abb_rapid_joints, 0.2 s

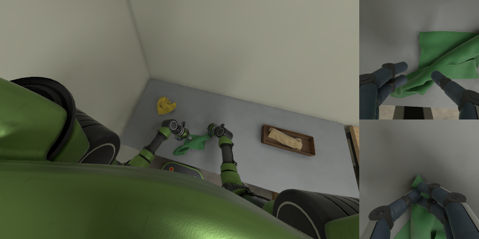R joints -10 -4 77 36 -40 119, 468 -111 830, 9 0 -100, -66 -75 -6, 0, tips 0 -7 146, 12 6 148, -12 1 146. L joints -13 -15 95 46 -69 96, 350 71 877, 1 -9 -100, 10 -99 9, 37, tips 0 28 146, 12 -26 147, -12 -26 146. Torso joints 822. Base. Head 18 66. Camera 89 19 1804, 39 13 -91, 30 -95 0
T_ROB_R: MoveAbsJ [-10.2,-4.3,76.9,36.2,-40.4,119.1], vmax, fine, tool0;
T_ROB_R: g_MoveTo 0.0;
T_ROB_R: Set_thumb [0.0,-6.5,145.6];
T_ROB_R: Set_index [11.5,6.0,147.5];
T_ROB_R: Set_middle [-11.5,1.4,145.7];
T_ROB_L: MoveAbsJ [-13.3,-15.3,95.0,45.6,-69.3,96.3], vmax, fine, tool0;
T_ROB_L: g_MoveTo 37.0;
T_ROB_L: Set_thumb [0.0,27.8,145.9];
T_ROB_L: Set_index [11.5,-26.3,146.7];
T_ROB_L: Set_middle [-11.5,-26.2,146.4];
Set_torso [821.5];
Set_base [0.0,0.0,0.0];
Set_head [17.8,65.6];

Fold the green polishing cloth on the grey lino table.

T_ROB_R: Set_thumb [0.0,1.8,141.7];
T_ROB_R: Set_index [11.5,-2.9,144.3];
T_ROB_R: Set_middle [-11.5,-2.4,144.0];
T_ROB_L: MoveAbsJ [-13.7,-15.6,94.9,45.2,-66.0,99.4], vmax, fine, tool0;
T_ROB_L: g_MoveTo 37.2;
T_ROB_L: Set_thumb [0.0,27.9,145.9];
T_ROB_L: Set_index [11.5,-26.7,146.8];
T_ROB_L: Set_middle [-11.5,-26.4,147.2];
Set_base [0.0,-0.2,0.0];
